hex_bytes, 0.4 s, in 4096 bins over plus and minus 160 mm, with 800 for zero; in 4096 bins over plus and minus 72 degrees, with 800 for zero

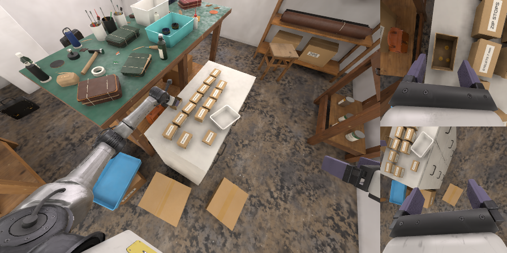R 415 340 78, -5 75 65, 100 8 -1, 94. L -118 648 567, 30 82 49, 85 0 -52, 70. Base. Head 26 60. Camera 720, 0 87 50, 100 0 0

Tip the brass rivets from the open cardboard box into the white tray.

8008008008008008000006F280397B8048017FE416800800800800800
